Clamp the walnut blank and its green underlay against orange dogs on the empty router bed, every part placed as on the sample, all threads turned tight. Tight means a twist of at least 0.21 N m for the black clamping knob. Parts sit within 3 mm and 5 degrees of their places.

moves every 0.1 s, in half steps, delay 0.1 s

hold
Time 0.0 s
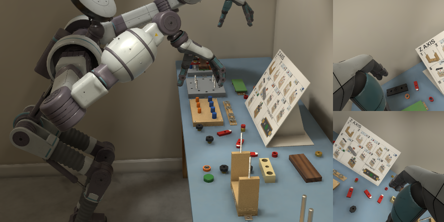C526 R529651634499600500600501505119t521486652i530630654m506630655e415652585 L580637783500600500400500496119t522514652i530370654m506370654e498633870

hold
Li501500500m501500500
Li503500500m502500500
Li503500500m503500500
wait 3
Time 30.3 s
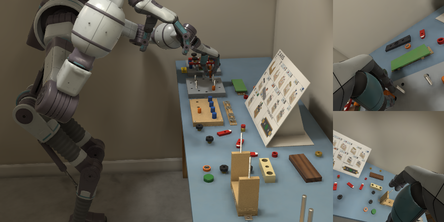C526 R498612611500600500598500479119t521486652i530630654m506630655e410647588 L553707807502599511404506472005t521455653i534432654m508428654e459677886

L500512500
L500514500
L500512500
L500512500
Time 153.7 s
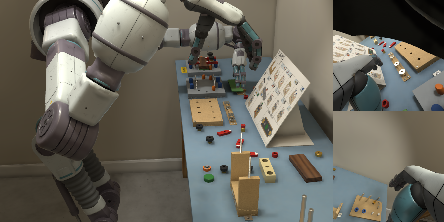C526 R534587504500600500597500476119t521486652i530630654m506630655e443621484 L583706765499599488502512599119t522544631i530341632m506340632e479652788

Lt502481516i503520517m502515514
Lt498475516i503525517m503526518
Lt501481510m502518512
Lt502489505m501509506
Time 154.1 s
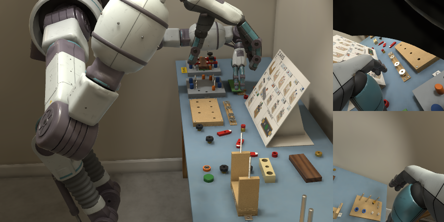C526 R534587504500600500597500476119t521486652i530630654m506630655e443621484 L583706765499599488502512599119t522519649i534366652m509364651e479652788

Lt502495502i500505502m500506503
Li500502501m500505503
Lt497499501
hold
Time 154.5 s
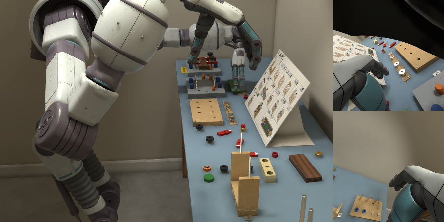C526 R534587504500600500597500476119t521486652i530630654m506630655e443621484 L583706765499599488502512599119t523514652i534370653m509369654e479652788

Lt498494501i500504501m500501500
L500488500500498500500t499490502i500507501m500504500
L502470500t500488501i500509501m500508500
L501464506500490498500t500489500i500509500m500510500
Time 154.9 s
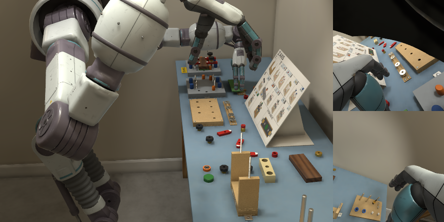C526 R534587504500600500597500476119t521486652i530630654m506630655e443621484 L583703765499599488501512599108t521504654i534378655m509374655e479651789

L501474512502478500500t500489500i500510500m500510500
L500488522504462500500t500490500i500510500m500510500e455494532
L503492530504448500500t500494500i500510500m500511500
L503498536504438500500t500495500i500504500m500511500
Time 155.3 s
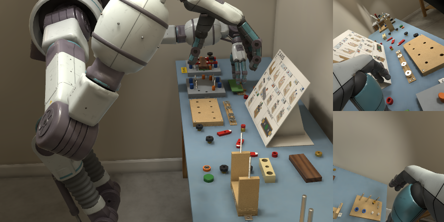C526 R534587504500600500597500476119t521486652i530630654m506630655e443621484 L584699770502600491477509597082t522492653i534391655m509388655e471650795

L503504536504434500500t500497500i500504500m500505500
L504504539504432500500i500503500m500504500
L504504539504432500500t500498500i500502500m500501500
L504508539504432500500t500501500i500499500
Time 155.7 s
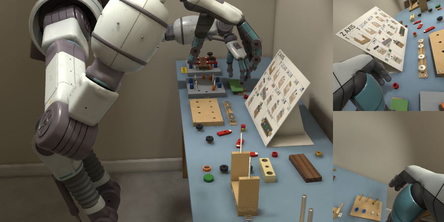C526 R534587504500600500597500476119t521486652i530630654m506630655e443621484 L584700777503600495435506576074t522489653i533395655m509394655e457649801

L504510539506432501500t499500500i500500499m500501500
L504514539504432502500t500496500i500502500m500503500
L506516539504432502500t500499500i500501500m500501500
L507518537504434502500
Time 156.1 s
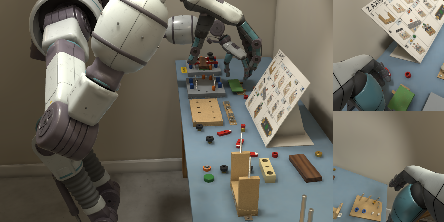C526 R534587504500600500597500476119t521486652i530630654m506630655e443621484 L585702786502600498407502537071t521487653i533396655m509396655e449647805

L507518535504438502500
L503518530502448502500
L504516522502462502500
L503510514502478500500
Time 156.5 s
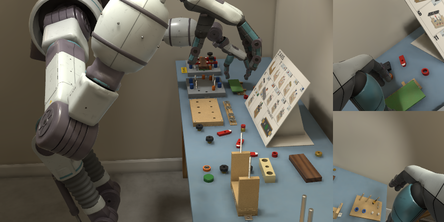C526 R534587504500600500597500476119t521486652i530630654m506630655e443621484 L586705792500600499400500501072t521488653i533395655m509396655e447649805

L500506504502490500500
hold
hold
hold
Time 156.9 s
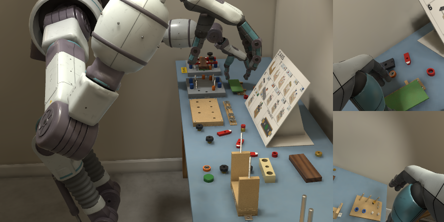C526 R534587504500600500597500476119t521486652i530630654m506630655e443621484 L586706792500600500400500497072t521488653i533395655m509396655e446650805

hold
L498514498
L496528498
L494540497500502500500
L498538500
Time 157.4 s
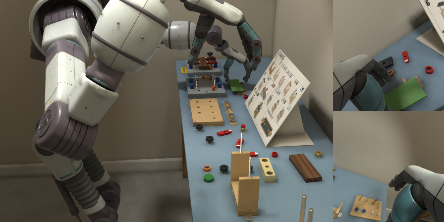C526 R534587504500600500597500476119t521486652i530630654m506630655e443621484 L585711792500600500400500497072t521488653i533395655m509396655e446652804

L500530500
L500522500
L500512500
L500508500
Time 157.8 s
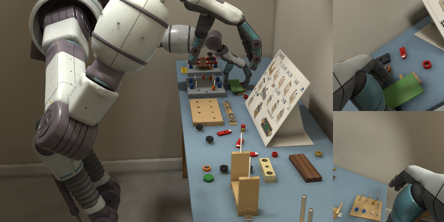C526 R534587504500600500597500476119t521486652i530630654m506630655e443621484 L585716792500600500400500498072t521488653i533395655m509396655e446654802

hold
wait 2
Lt500497500i500503500m500504500
Lt500496500i500505500m500505500
Lt500496500i500505500m500505500
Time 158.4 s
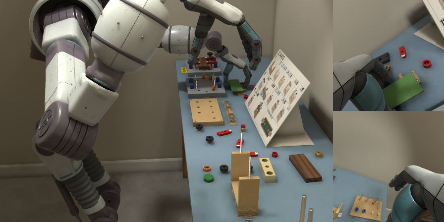C526 R534587504500600500597500476119t521486652i530630654m506630655e443621484 L585716792500600500400500498069t521486653i533397655m509398655e446654802

Lt500496500i500505500m501505500
Lt500496500i500505500m501505500
Lt500496500i500505500m500505500
Lt500496500i500505500m500505500
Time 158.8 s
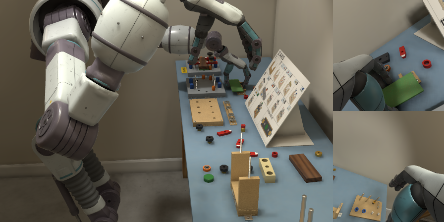C526 R534587504500600500597500476119t521486652i530630654m506630655e443621484 L585716792500600500400500498058t522482653i533404655m509404655e446654802

Lt500496500i500505500m500505500
Lt500501500i500501500m500500499
Lt500495499i500501499m500502499
Lt500490499i500503500m500504499
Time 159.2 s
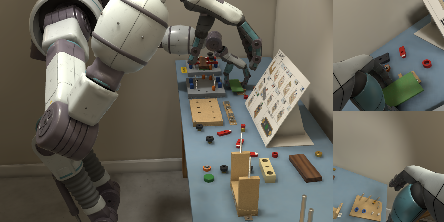C526 R534587504500600500597500476119t521486652i530630654m506630655e443621484 L585716792500600500400500498055t521481654i534407655m509407654e446654802

Lt501486498i500506499m500506499
hold
Lt501487498i499507499m499508498
hold
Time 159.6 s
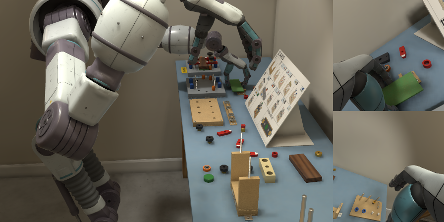C526 R534587504500600500597500476119t521486652i530630654m506630655e443621484 L585716792500600500400500498052t522479653i534407654m509407654e446654802

Li499507499
hold
L498492500
L496476500
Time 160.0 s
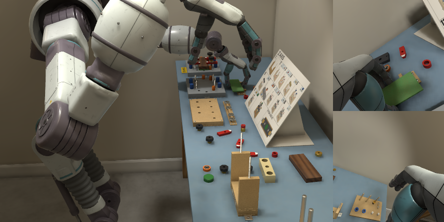C526 R534587504500600500597500476119t521486652i530630654m506630655e443621484 L585716792500600500400500498051t522479653i533407654m509408654e446654802

L484460500
L464454501
L442450502
L423448503e433428550
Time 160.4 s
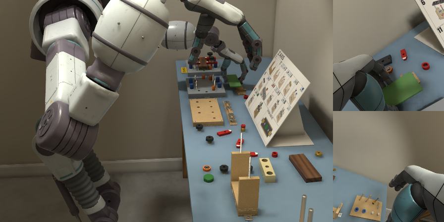C526 R534587504500600500597500476119t521486652i530630654m506630655e443621484 L579707792500600500400500498051t522479653i533407654m509408654e439647808

L417454504
L417470504
L423486503
L438494502e459414532
